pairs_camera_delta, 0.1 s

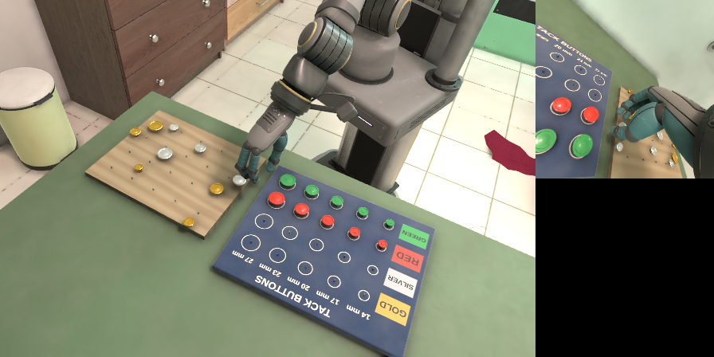R -10 -13 664, -10 67 74, -78 41 -48, 21, tips 13 22 105, 20 56 106, 5 56 105. Base. Camera 553, 7 -65 -75

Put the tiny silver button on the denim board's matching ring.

position x=-7 y=-13 z=+12 rotation rx=-0.8 ry=+7.4 rz=+9.1 grip=-1 thumb thumb_x=+0 thumb_y=+0 thumb_z=+0 index index_x=+0 index_y=+0 index_z=+0 middle middle_x=+0 middle_y=+0 middle_z=+0 | base forward=+0 left=+0 turn_left=+0.0
